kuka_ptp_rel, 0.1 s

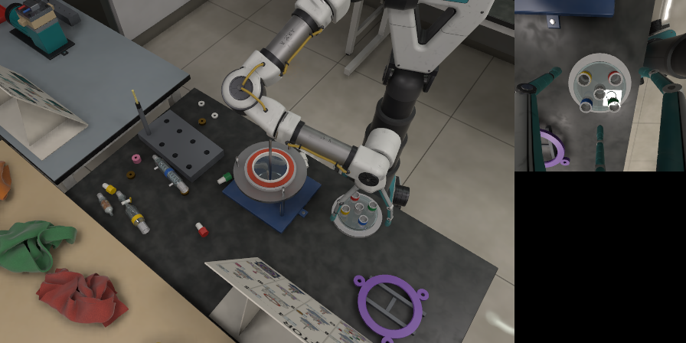R joints 59 35 -94 112 -122 81 131, 327 -46 53, -1 0 -100, -64 77 1, 168, tips 0 -91 200, 78 45 199, -78 45 200. Torso joints 443. Base. Camera 988 -135 1130, -53 -19 -82, -30 95 -2

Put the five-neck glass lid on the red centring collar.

PTP_REL {A1 -0.27, A2 -0.21, A3 -0.80, A4 -0.97, A5 -0.49, A6 -1.09, A7 -0.17}
GRIP(167.2)
